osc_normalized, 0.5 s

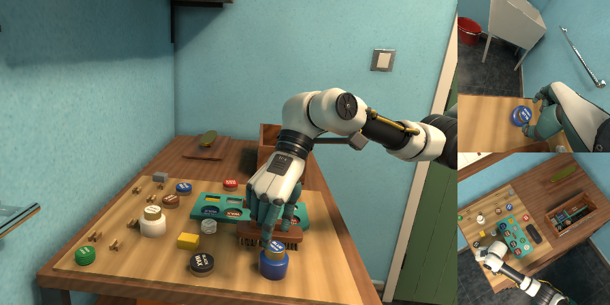R 645 -198 91, 0 -1 -100, 84 53 -1, 33, tips 15 14 125, 16 80 126, 6 43 74, -10 40 66, -21 39 59. Base. Camera 904 206 395, -35 -88 -32, -93 36 5

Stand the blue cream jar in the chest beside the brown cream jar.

[-0.004, 0.006, -0.168, 0.008, -0.012, -0.001, 0.31, 0.000, 0.000, 0.000, 0.000, 0.000, 0.000, 0.000, 0.000, 0.000, 0.000, 0.000, 0.000, 0.000, 0.000, 0.000, 0.000, 0.000, 0.000]
